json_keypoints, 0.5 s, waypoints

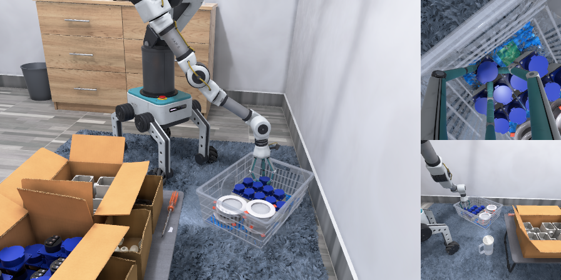R 594 158 69, 11 9 -99, 52 -85 -2, 45, tips 0 -46 201, 24 9 198, -14 6 198. Base. Camera 1321 -1021 915, -61 67 -42, 72 69 4
{"arm": {"points": [580.3, 147.5, 187.6, 576.6, 185.9, 69.4, 610.7, 130.4, 68.3], "thumb": [0.0, -46.0, 200.8], "index": [24.5, 8.8, 198.3], "middle": [-13.7, 5.8, 197.6]}, "base": [0.0, 0.0, 0.000]}

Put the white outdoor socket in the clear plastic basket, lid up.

{"arm": {"points": [579.0, 146.6, 184.8, 575.7, 184.0, 66.4, 609.2, 129.5, 65.5], "thumb": [0.0, -34.5, 200.8], "index": [23.1, 16.6, 200.6], "middle": [-17.0, 8.6, 200.8]}, "base": [0.2, 0.3, 0.000]}
